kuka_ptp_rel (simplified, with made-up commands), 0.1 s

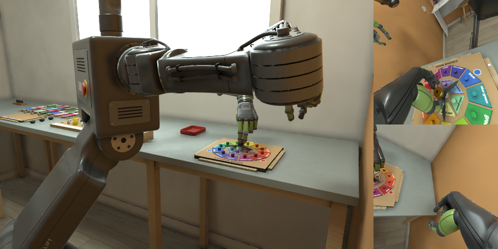R joints 98 80 -83 128 72 -76 50, 427 -310 221, 1 0 -100, 100 0 1, 13, tips 15 27 124, 15 67 125, 7 44 74, -10 40 66, -22 39 60. L joints 79 11 -85 55 117 -82 -86, 505 -5 68, 0 0 -100, 57 82 -1, 39, tips 15 -20 124, 24 -73 125, 6 -73 125, -10 -40 65, -21 -38 58. Torso joints 388. Base. Camera -198 -805 372, 48 84 -23, 87 -50 0

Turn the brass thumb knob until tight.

R: PTP_REL {A1 -0.03, A2 0.08, A3 -0.01, A4 -0.04, A5 0.02, A6 0.08, A7 -0.09}
R: GRIP(12.8)
L: PTP_REL {A1 -0.09, A2 3.61, A3 -0.87, A4 7.00, A5 -3.61, A6 7.44, A7 12.40}
L: GRIP(38.2)
L: SET_little({little_x -0.3, little_y -1.3, little_z 1.5})
